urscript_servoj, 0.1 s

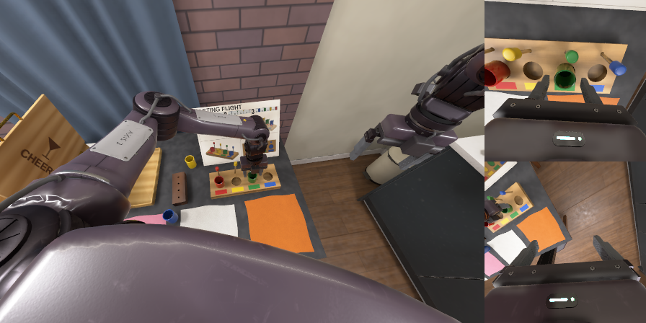R joints -28 135 37 115 -71 35 146, 438 -267 405, 0 0 -100, 0 -100 0, 110. L joints 80 15 -111 75 -64 -4 -8, 495 62 84, 0 -1 -100, 36 -93 1, 62. Torso joints 852. Base. Camera 125 16 750, 53 14 -84, 25 -97 0
servoj([-0.4931, 2.3603, 0.6525, 1.9995, -1.2468, 0.6038, 2.5476]) # right
rq_move(0) # right
servoj([1.3886, 0.2667, -1.9333, 1.3079, -1.1221, -0.0669, -0.1428]) # left
rq_move(112) # left
set_torso([0.852])
set_base([0.000, 0.000, 0.0000])

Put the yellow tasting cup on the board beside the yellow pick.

servoj([-0.4933, 2.3607, 0.6524, 1.9987, -1.2467, 0.6040, 2.5471]) # right
servoj([1.4080, 0.2792, -1.9194, 1.3347, -1.1456, -0.0600, -0.1325]) # left
set_base([0.000, 0.000, 0.0002])
